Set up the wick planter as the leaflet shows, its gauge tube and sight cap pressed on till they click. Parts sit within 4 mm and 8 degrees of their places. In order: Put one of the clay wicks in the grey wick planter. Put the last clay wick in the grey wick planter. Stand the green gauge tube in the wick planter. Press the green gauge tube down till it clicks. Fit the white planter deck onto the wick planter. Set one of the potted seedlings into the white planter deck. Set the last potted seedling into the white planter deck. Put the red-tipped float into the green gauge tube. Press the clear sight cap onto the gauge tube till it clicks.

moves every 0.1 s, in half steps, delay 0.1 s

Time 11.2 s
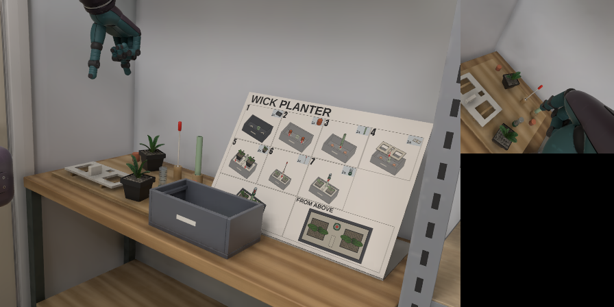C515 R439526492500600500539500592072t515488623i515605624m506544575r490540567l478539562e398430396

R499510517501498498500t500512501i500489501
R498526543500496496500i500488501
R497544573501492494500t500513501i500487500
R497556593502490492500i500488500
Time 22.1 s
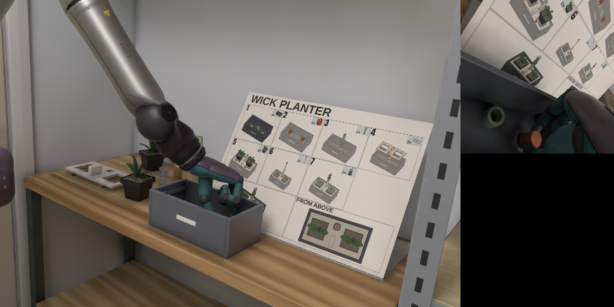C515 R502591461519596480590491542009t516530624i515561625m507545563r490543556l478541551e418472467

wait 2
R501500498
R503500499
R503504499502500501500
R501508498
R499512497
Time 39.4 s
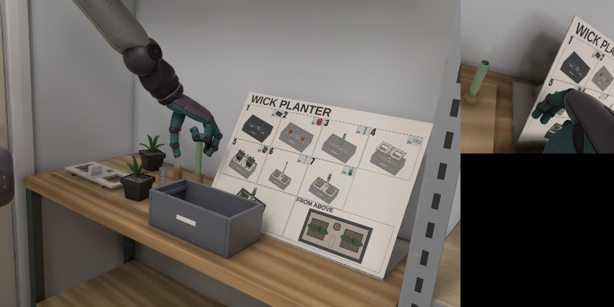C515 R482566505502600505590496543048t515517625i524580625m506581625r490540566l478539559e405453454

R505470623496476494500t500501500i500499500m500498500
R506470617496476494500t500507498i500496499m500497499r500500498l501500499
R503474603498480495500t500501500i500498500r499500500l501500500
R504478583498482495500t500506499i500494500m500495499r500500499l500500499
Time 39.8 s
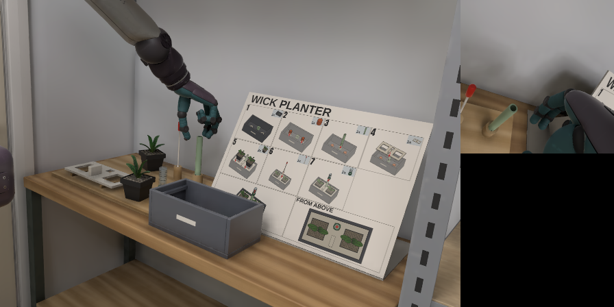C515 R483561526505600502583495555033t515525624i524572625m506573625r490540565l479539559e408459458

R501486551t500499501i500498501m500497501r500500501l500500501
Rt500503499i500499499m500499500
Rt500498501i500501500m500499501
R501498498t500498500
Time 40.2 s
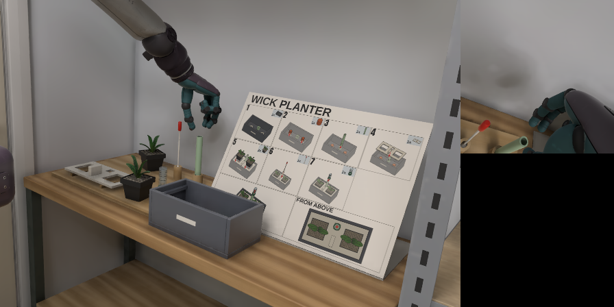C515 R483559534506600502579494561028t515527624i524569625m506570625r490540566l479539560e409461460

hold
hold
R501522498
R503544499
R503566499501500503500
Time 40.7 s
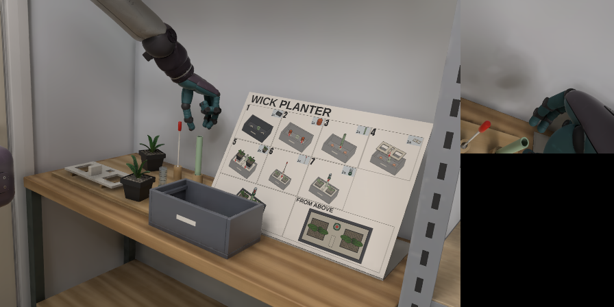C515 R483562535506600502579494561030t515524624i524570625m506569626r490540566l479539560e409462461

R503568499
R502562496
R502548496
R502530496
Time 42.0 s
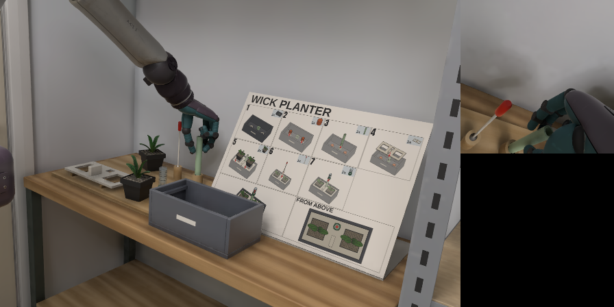C515 R484574535505600502579494560014t515531624i524561626m506559625r490540566l479539560e412469466

Rt500504500i500494500m500495500
Rt500502500i500494500m500499500
Rt500499500i500493500
Rt500506499i499498499m500497499
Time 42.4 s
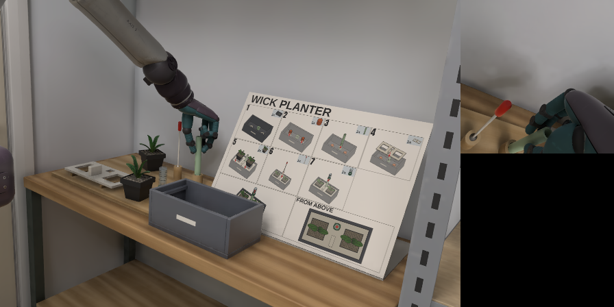C515 R484574535505600502579494560010t515531625i524555627m506557626r490540566l479539560e412468466

Rt501511497i499497498m500495498r500500497l500500497
Rt501512497m500495498l501500497
R501496498t501511497i499495498m500493498r500500497
R501478498r500500497l501501498
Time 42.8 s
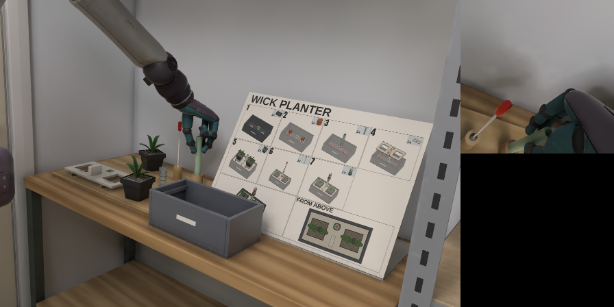C515 R484574535505600502579494560008t515533624i524555626m507557626r490540563l479539557e412469466

R500454496m499493497l501500498
R504432478r500500497l500500498
R508424453r500500497l500500498
R515432419
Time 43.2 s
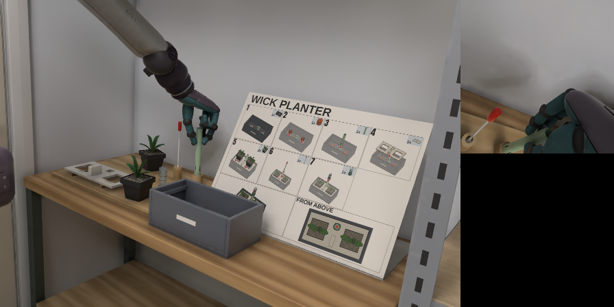C515 R484566532506600503579494560007t516533625i524555626m506556626r490540560l479540554e411462461

R521446393r500501497l500501498
R523458378
R525464373
R524464372t500511497r499501499l500501499
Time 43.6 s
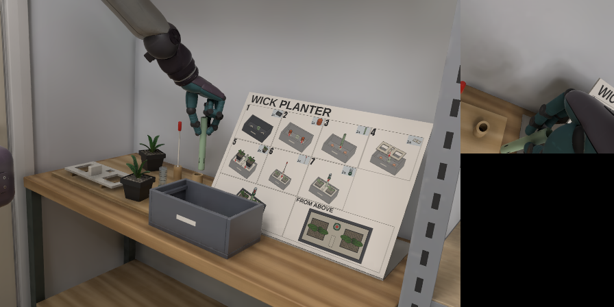C515 R488557514506600503579494560007t516533625i524555626m506556626r490541557l479541552e414450448

R524466370
R524464370
R524466372498500499500r500502499l500500499
R523470374
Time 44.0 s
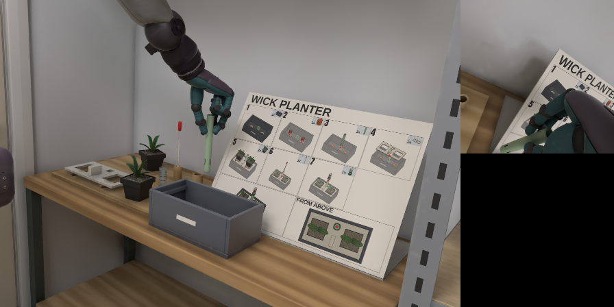C515 R492552492506600503579494560007t516533625i524555626m506556626r490542556l478542551e419441431

R521482382
R518508409
R511532441
R504534473
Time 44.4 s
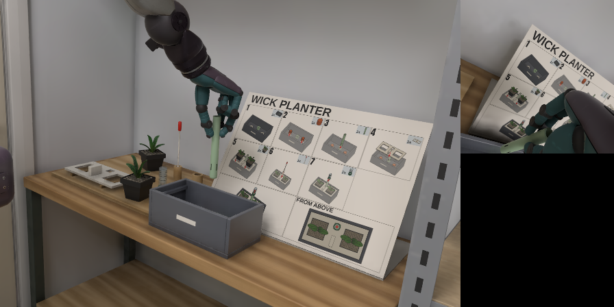C515 R495552476506600502579494560007t516533625i524555626m506556626r490543556l478541551e423438419

R501522489
hold
hold
hold
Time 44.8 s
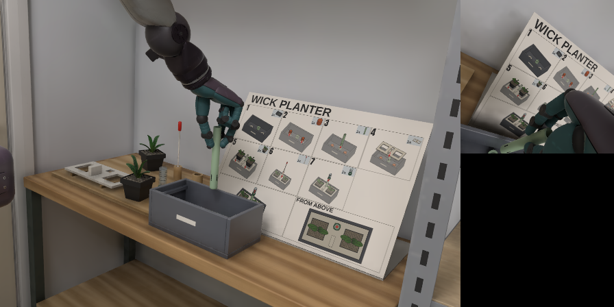C515 R495555475506600502579494561007t516533625i524555626m506556626r490543556l478541551e425439420

R500512500496500500500
R502528501491500500500
R502546501
R500552500
R501550498498500499500
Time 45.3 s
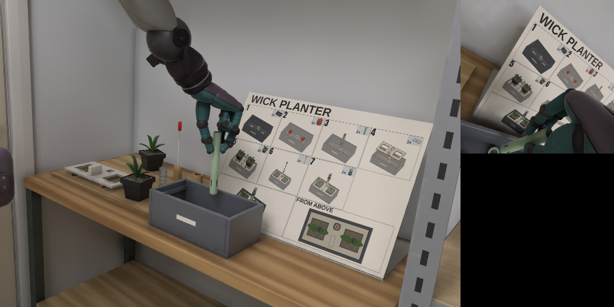C515 R495560475506600498579497561007t516533625i524555626m506556626r490543556l478541551e427441426

R499540497t499511497
R499526497
hold
hold
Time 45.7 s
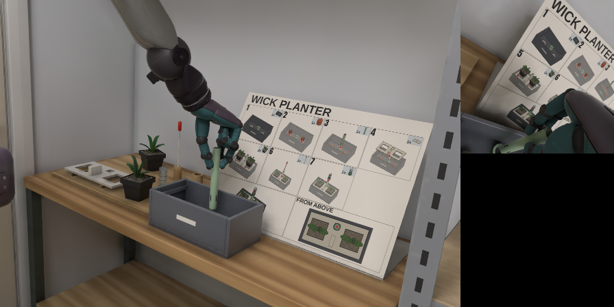C515 R495566475506600497579497561007t515533625i524555626m506556626r490543556l478541551e429444429

hold
hold
R499502497
R499506497
R499510497t499512496
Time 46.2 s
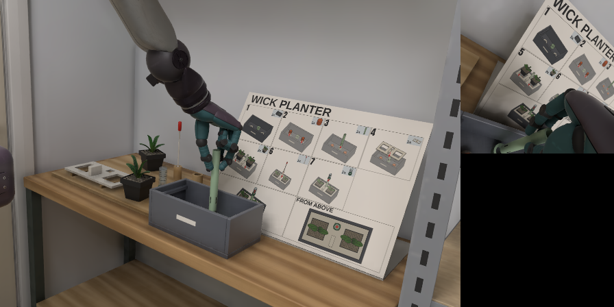C515 R495567475506600497579497561007t515533625i524555626m506556626r490543556l478541551e430444429

R500512500
R500512500t500512496m500493497
R500514500i498495498
R499514497
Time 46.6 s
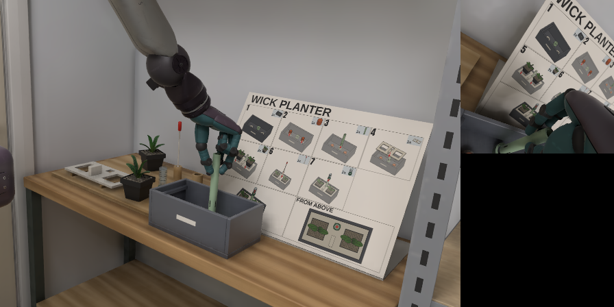C515 R495569475506600497579497561007t515534624i524555626m506556626r490543556l478541551e431445430

R499514497t500512496m500492496
R499514497
R499514497
R499514497
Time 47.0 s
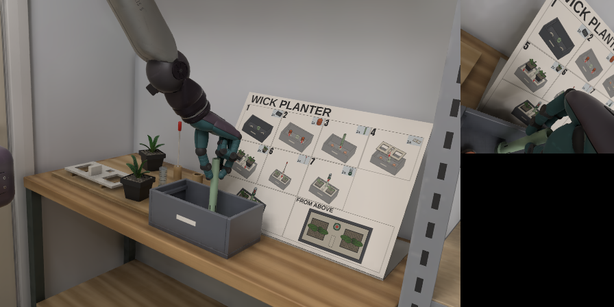C515 R495572475506600497579497561008t515533624i523555625m507556626r490543556l478541551e432446432

R499514497
R499514497
R500512500
R500510500
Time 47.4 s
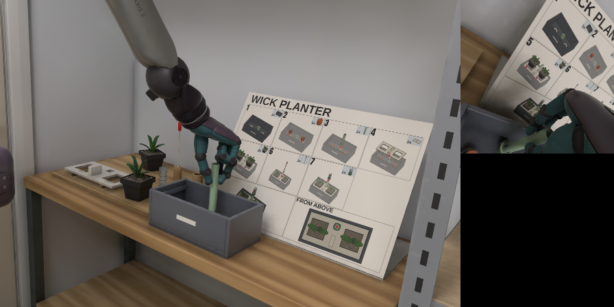C515 R495574475506600497579497561008t515533624i523555625m507556626r490543556l478541551e434448433

hold
Rt501514496
R499498497t501515496i499494498
hold
Rm499492496
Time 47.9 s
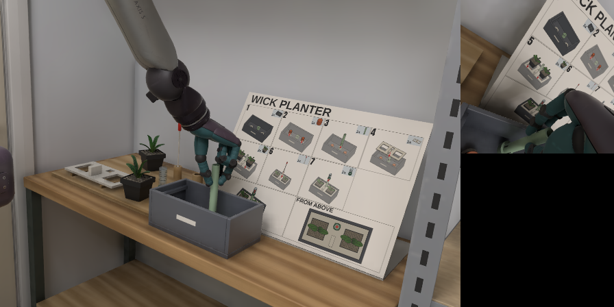C515 R496574475506600497579497561007t515533624i524554625m507556626r490543556l478541551e434448433

hold
hold
hold
Rt501509498i499496499m500494498
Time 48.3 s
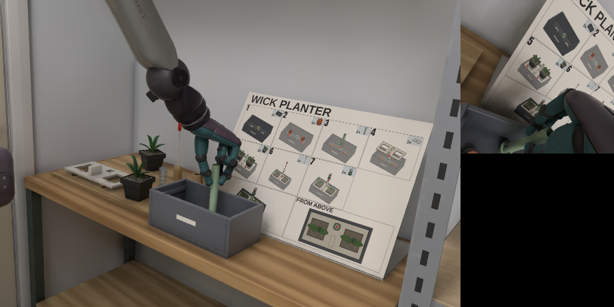C515 R496574475506600497579497561007t515533625i524554626m506556626r490543556l478541551e434448433

Rt500502500i500499500m500499500
Rt500499500i500502500m500502500
Rt500497500i500504500m500504500
Rt500494499i500509499m500508499r500499501l500500501
Rt500488499i500516499m500514499r500498504l500499504
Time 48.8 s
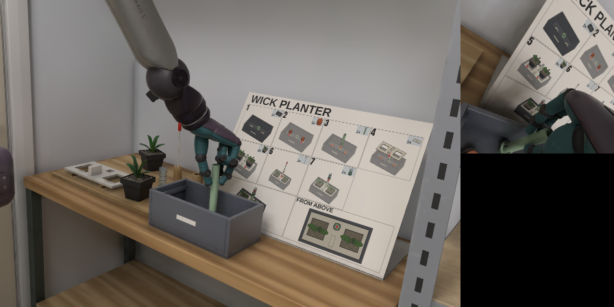C515 R496574475506600497579497561013t515531625i524558626m506560626r490543556l478541551e434448433

Rt500493500i500512500m500510500r500499503l500499503
Rt500497500i500506500m500505500r500499506l501498505
Rl501500503
Rl500501503
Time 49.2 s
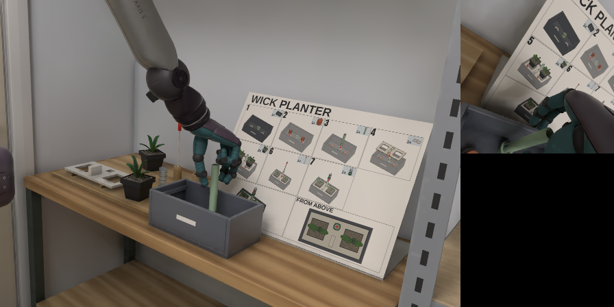C515 R496574475506600497579497561033t515523624i524571625m506571625r490541561l478540556e434448433

Rr500500502l500500502
Rr500500502
Rr500500502
Rl501500501
R499492497r500499501l501500501
R499474497
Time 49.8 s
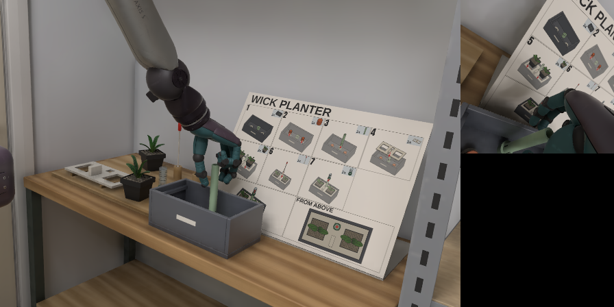C515 R496574475506600497579497561033t515523624i524570625m506571625r490541566l479540559e434448433

R499450497l500499501
R499428497
R497420497503500499500
R498434495511496494500
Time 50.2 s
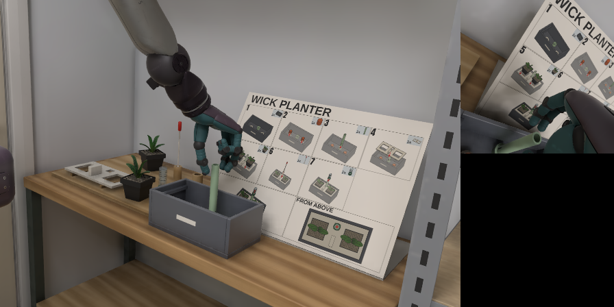C515 R496564475506600498579496561033t515523624i524570625m506571625r490540566l478539560e428443428

R497454492519492491500
R499476488528488487500
R499484488533488485500
R499490488539488483500
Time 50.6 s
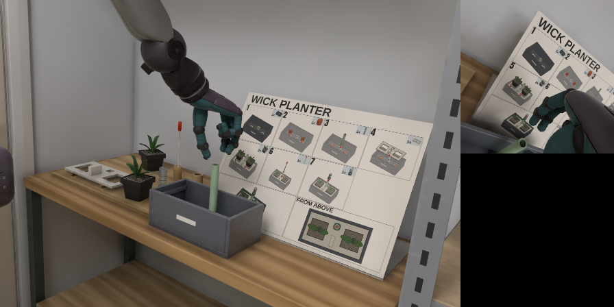C515 R496559474513599511575483563033t515523624i524570625m506571625r490540566l478539560e432440416

R495492491536488484500
R496496494527490490500
hold
hold
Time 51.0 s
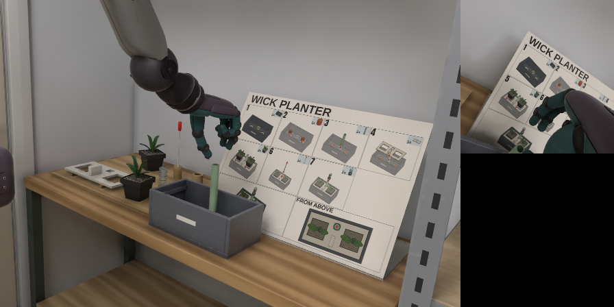C515 R495557474518594528570467564033t515523624i524570625m506571625r490540566l478539560e438442409

hold
hold
Rt501501500i500501501
Rt520510499i501516501m500507502r500500502
Rt544530490i502541495m500525505r499503524l501498507
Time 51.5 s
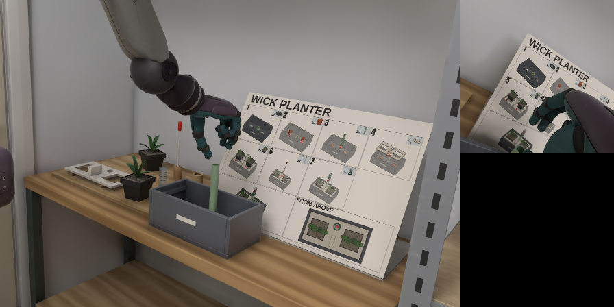C515 R495558474518594529570467564034t521525625i524575626m506572626r490540566l478539560e439442409

Rt549548474i502560479m499557495r495536552l495514535
Rt528559459i501552473m498567479r493589538l485553542
Rt494555458i500528480m498550474r494594507l480579516
Rt487532474i500510490m499524481r497564479l485566490
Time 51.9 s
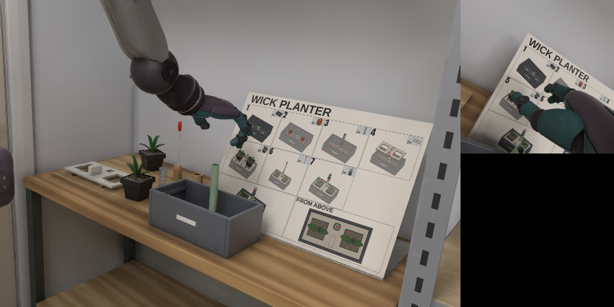C515 R496558474518594529570467564037t568590585i526640602m505644611r483620616l464589605e439442409

Rt496510490i500499500m499504496r500514491l494527487
Rt500496504i496488511m499487510r500499501l500505496
Rt497482512i491457526m499441521r501470515l502487508
Rt485469513i491426524m501406494r505424504l509451512
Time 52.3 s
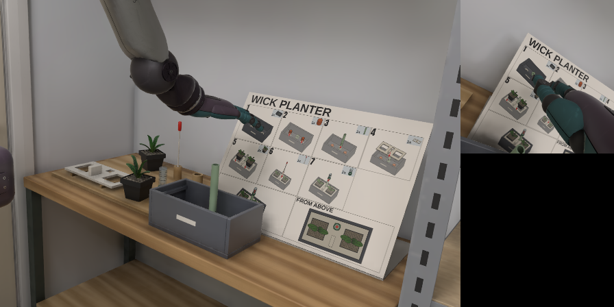C515 R496558474518594529570467564016t559595582i521624614m504627620r483629611l460614593e439442409

Rt473459504i497422510m502416458r507411466l516427486
Rt469462494i501450498m502457455r505441448l514442463
Rt479476493i501481497m501490477l513476460
Rt490488496i500496499m501498493
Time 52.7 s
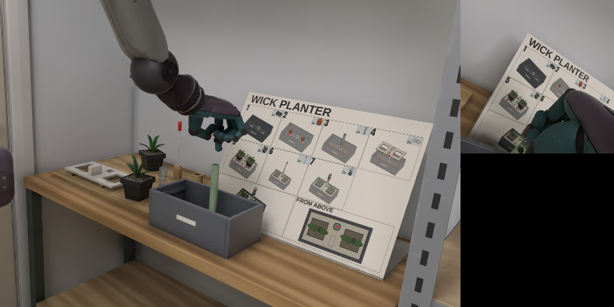C515 R495558474518594529570467564000t530550585i518547624m506544580r490540570l477539567e438442409

Rt494497496i499501500m500500495r500500496l501499493
R498502499t498498499
R498510499t498498499l500500499
R498520499t497498498m500500499
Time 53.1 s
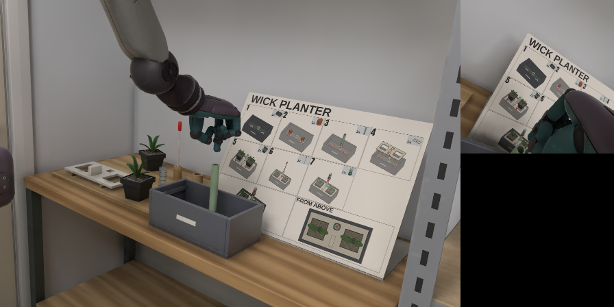C515 R495558474518594529570467564000t523545582i517548624m506544575r490540567l478538560e439442409

R500526500t498499498i500499500
R500524500
R500516500i500501500
R498508499498500499500i500501500
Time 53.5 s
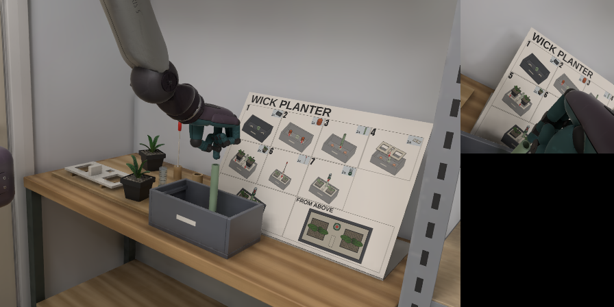C515 R496562474518594529570467564000t521544580i517547624m506544574r490540567l478539560e442444411

hold
Ri500502501
Ri500502501
R499498497
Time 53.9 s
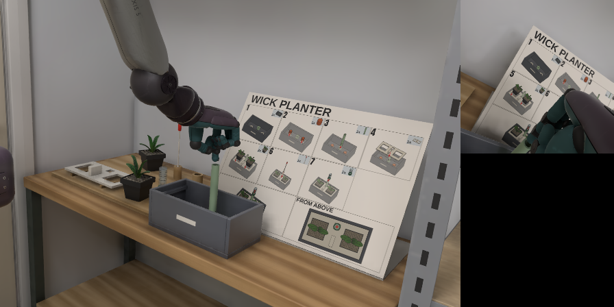C515 R495563474518594528570468564000t521544580i518547624m506544574r490540567l478539560e442444412

R499502497
R499506497
R499510497
R499512497
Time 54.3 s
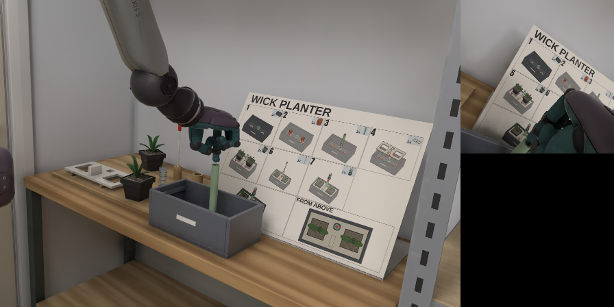C515 R496564474518594528570468564000t521544580i518548625m506544574r490540567l478539560e443445412

R499514497
R498514499
R499516497
R497520497
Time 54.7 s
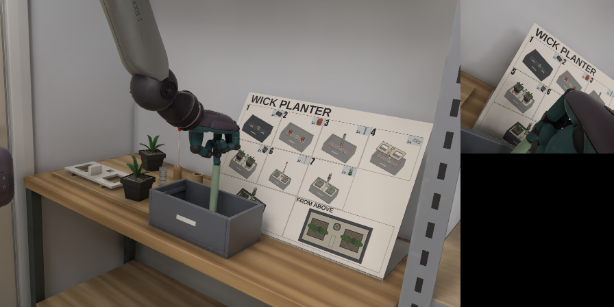C515 R496565475519594529570467564000t521544580i517550625m506544574r490540567l478539560e444446413

R497524497i500497499
R495528496
R497532497i500495498
R499500497499500502500
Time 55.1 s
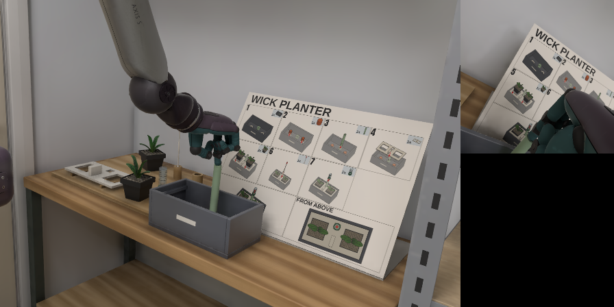C515 R496565475520593530569465563000t521544580i517551626m506544574r490540567l478539560e445447414

Ri501494498
Ri500495498
Ri500498499
Ri500498499
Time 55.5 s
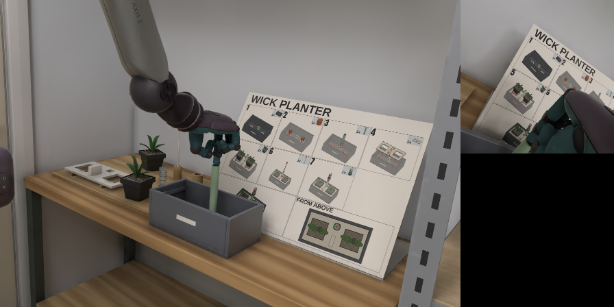C515 R496565475519594529569466563000t521544580i517547624m506544574r490540567l478539560e444446413

Ri500499500
R497494497497500503500i499500500
R495474496i500498499
R495454496497502503500i500496499
R495436496i500499500
